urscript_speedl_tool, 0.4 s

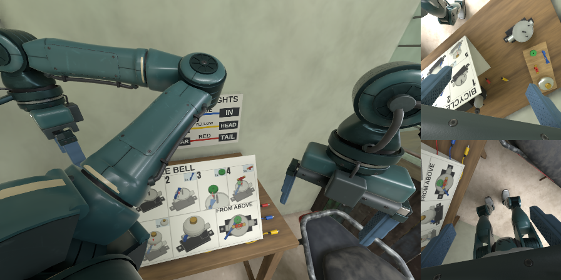R 194 252 168, 0 100 0, 79 0 -62, 110. L -314 214 287, 0 100 0, -79 0 62, 110. Base. Camera 588, 0 51 86, 100 0 0

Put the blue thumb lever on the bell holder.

speedl(in_tool([0.000, 0.000, 0.000, 0.00, 0.00, 0.00]), a=5) # right
rq_move(0) # right
speedl(in_tool([0.000, 0.000, 0.000, 0.00, 0.00, 0.00]), a=5) # left
rq_move(0) # left
set_base([0.072, 0.053, -0.303])
